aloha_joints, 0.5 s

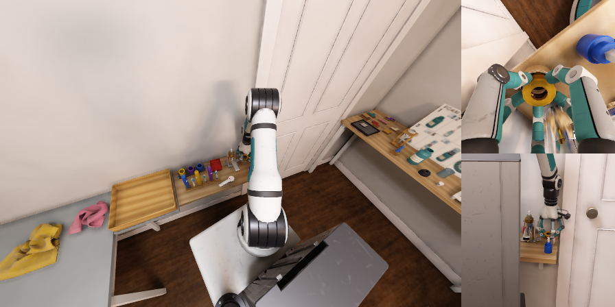R joints 33 50 98 0 31 -112, 517 -293 44, 0 0 -100, 19 98 0, 43, tips 0 -28 145, 28 -9 145, 18 26 146, -18 24 145, -27 -7 145. Torso joints 759. Camera 7 145 900, 53 -33 -78, -53 -85 0
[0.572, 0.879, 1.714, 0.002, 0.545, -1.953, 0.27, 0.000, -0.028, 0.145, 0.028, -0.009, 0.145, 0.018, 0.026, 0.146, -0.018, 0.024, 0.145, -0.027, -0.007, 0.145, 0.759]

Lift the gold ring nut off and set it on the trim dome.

[0.572, 0.883, 1.713, 0.003, 0.540, -1.953, 0.28, 0.000, -0.029, 0.145, 0.030, -0.009, 0.145, 0.018, 0.026, 0.146, -0.018, 0.025, 0.146, -0.029, -0.008, 0.145, 0.759]
